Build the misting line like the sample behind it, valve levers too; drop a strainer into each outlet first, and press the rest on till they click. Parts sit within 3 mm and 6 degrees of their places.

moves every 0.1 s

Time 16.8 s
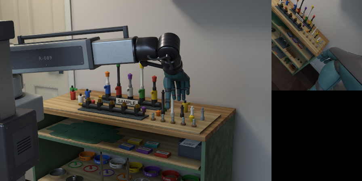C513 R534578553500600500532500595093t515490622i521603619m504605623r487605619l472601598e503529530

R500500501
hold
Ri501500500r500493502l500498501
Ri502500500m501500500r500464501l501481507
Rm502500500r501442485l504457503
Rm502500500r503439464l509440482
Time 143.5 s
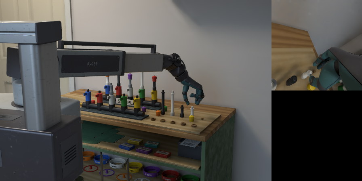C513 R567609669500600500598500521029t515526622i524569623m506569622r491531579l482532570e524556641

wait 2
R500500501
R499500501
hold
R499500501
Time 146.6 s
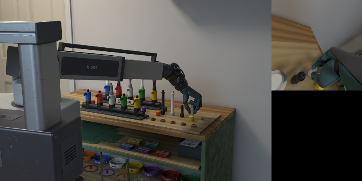C513 R566620670500600500598500521006t515537621i524557622m506558623r492528568l483530558e524566642

R500483501
R498474501
R495466502
R488458505r500500497l501500500
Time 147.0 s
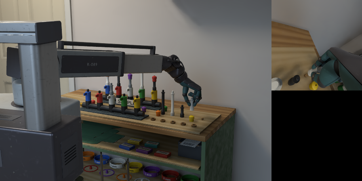C513 R565609670500600500598500521006t515537621i524557622m506558623r492528566l483531557e523556642

R480454508
R470456511t501512496
R463462513t501514495i499494499m500493497r500501498
R458469515t501516494i499493498m500492496l500500501
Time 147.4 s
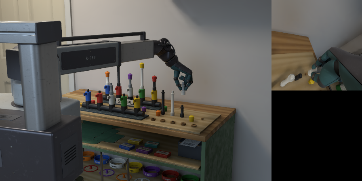C513 R553591674501600500598499521006t515537622i524557622m506558623r492528565l484531556e511540645

R454474517t501517493
R452480518m499492496
R450485518i498494498
R449488519
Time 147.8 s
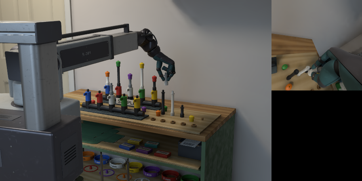C513 R532581681501600500598499521005t515537622i524557622m506558622r492529564l483531557e493533650

R449491519
R448494519
R448496519
R449498519
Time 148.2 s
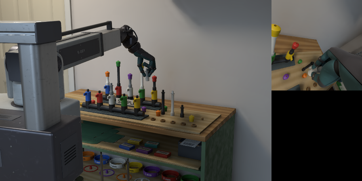C513 R509578688501600500598499521005t515538621i524557622m506558622r492529564l483531557e473530656

R449500519
R448502519
R448503519
R449505519
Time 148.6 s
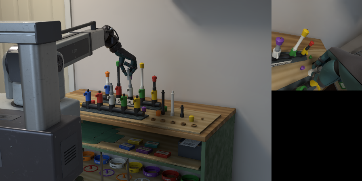C513 R486579696501600500598499521005t515538621i524557622m506558622r492529564l483531557e454530662

R449506519
R449507519
R449509518
R450510518500500500500
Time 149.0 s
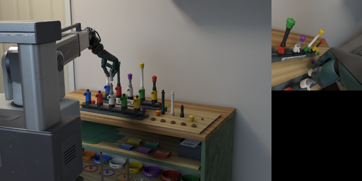C513 R463582703501600500598499521005t515538621i524557622m506558622r492529564l483531557e435533669

R450511518
R451514518
R453517517
R463518514
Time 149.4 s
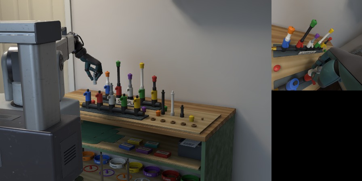C513 R441588710502600500598499520005t515538621i524557622m506558622r492529564l483531557e416538676

R475516510
R488510505
Rt501510496i499495499m500495498
R501500500
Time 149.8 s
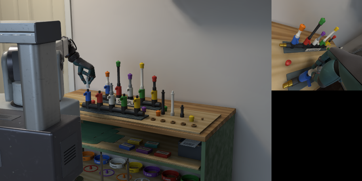C513 R434593713501600500598499521006t515538621i524558622m506558622r492529564l483531557e410542679

hold
hold
hold
R502499500
R503499500
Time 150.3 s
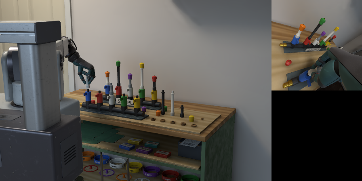C513 R434592713501600500598499521006t515537622i524557622m506558622r492529564l483531557e410542678

hold
hold
hold
R502501500496500502500
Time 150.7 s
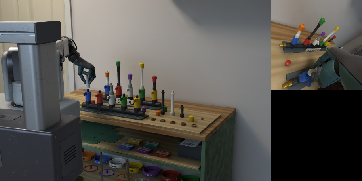C513 R434592713501600499598500521006t515537622i524557622m506558622r492529564l483531557e410542678

R502502500494500504500
R502502501496500503500
R501502501
R501506500
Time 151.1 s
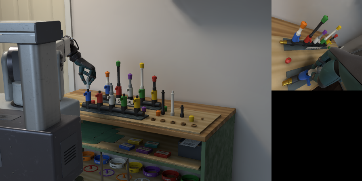C513 R434594713498600494598504521006t515537622i524557622m506558622r492529564l483531557e412541681

R501511499
R501513500
R501513500
R501513500
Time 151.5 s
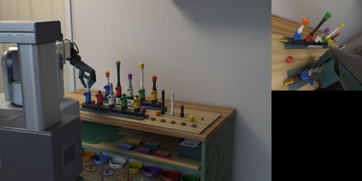C513 R434598712498600495598503521005t515537621i524557622m506558622r492529564l483531557e412545681

R501514500499500501500t501513496m500494498
R501512500t502515494i499494498m500494497
Rt503517493i498494498m500493497
R501510500
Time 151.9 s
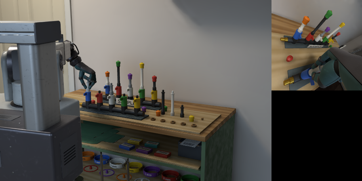C513 R434599712497600494598504521005t514538621i524557622m506558622r492529564l483531557e412547682

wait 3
R500510500
hold
R500511500
hold
R500512500
R500513500
hold
